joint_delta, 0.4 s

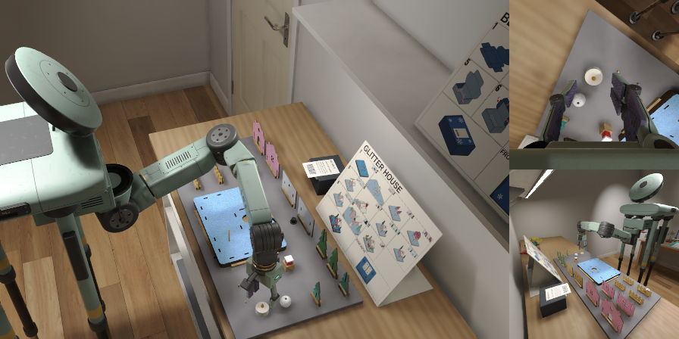R joints -10 108 87 109 72 87 52, 550 -333 91, 0 0 -100, -49 87 0, 58. Torso joints 618. Base. Camera 173 -1180 1405, 28 69 -67, 93 -36 2

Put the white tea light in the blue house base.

R503478533512532474492500
